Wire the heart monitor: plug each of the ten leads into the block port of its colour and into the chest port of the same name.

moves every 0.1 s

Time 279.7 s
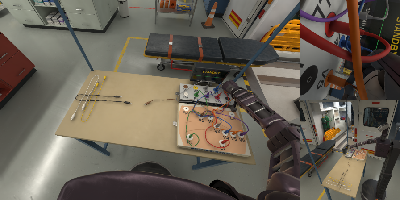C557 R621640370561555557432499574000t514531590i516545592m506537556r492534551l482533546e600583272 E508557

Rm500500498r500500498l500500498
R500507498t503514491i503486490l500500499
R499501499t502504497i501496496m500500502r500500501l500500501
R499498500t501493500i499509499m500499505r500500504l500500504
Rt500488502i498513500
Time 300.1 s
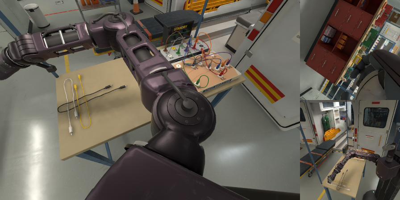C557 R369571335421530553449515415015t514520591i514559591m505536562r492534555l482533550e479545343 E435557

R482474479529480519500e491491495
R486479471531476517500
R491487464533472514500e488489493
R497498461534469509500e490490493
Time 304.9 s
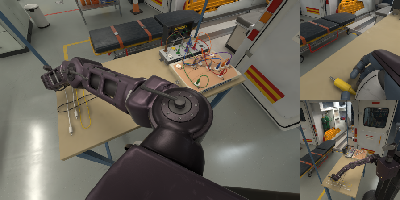C557 R398628377463581545577500564013t514521591i515558592m505536562r492534555l482533550e453565317 E435557

R501508502t500501500i500495500
Rt500502500i501495500
Rt500503500i501495500
Rt500504500i501495500
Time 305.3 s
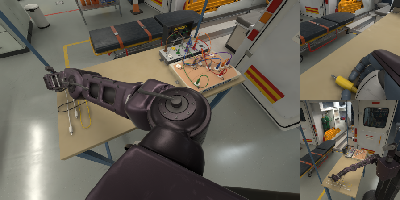C557 R398630378463581545577500564008t515523591i515552592m505536562r492534555l482533550e451570314 E435557

Ri500495500
Rt500503500i500495500
Rt500500499i500499499
Rt500505497i501495496m500500498r500500499l500500499
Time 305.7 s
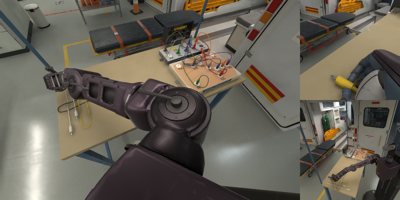C557 R398630378463581545577500564004t515525591i515548592m505536562r492534555l482533550e451570314 E435557

Rt501511494i502490493m500500497r500500497l500500498
R501496499500500500500t502517491i504484490
R500487499t502516492i503485491m500500497l501500498
R500471500m500500497r500500498l501501498
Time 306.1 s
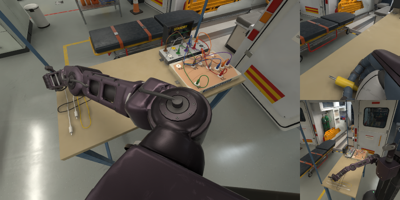C557 R398628378463582544577500564002t515527589i516547591m505536559r492534553l482533548e452566316 E435557

R500455499t501511496i502489494r500500498e510459528
R500442498t501509497i502490495m500500497r500500498l500500498e513451526
R501437498t502511495i502488493r500500498l500500498
R501438499t502513494i502487492m500500497r500500498
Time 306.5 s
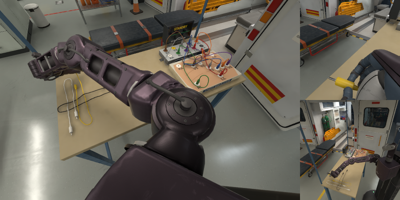C557 R398612377463581545577500564002t514527590i515547592m505536556r492534551l482534546e456549326 E435557

R501441499t502515493i503486491r500500498l500500498
R500451499t503516492i504484489m500501498r500501498e504466501
R500465498t502512495i502488493l500501498e501474498
R500479499t502507498i502492496e500484497
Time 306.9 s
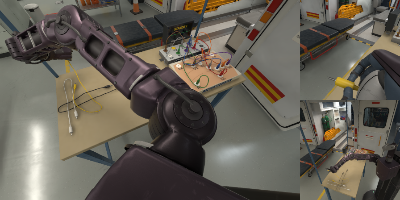C557 R398590378463581545577500564002t514528590i516547592m505537553r492535548l482534543e459535327 E435557

Rm500501499r499501499
Rt502507497
hold
R501499498
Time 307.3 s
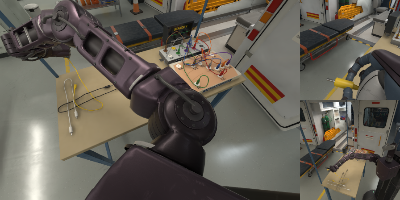C557 R398588378463581545577500564003t514527590i518547592m505538552r491535547l482535543e459534327 E435557

hold
hold
hold
R500500499
Re499500499
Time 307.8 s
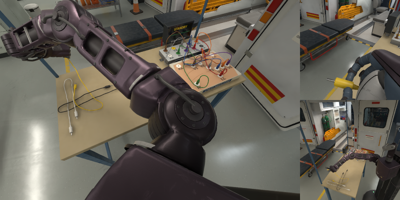C557 R398588378463581545577500564003t514527590i518547592m505538552r491535547l482535543e459534327 E435557

Re498497499
Re498495500
Re497494500
Re497494499
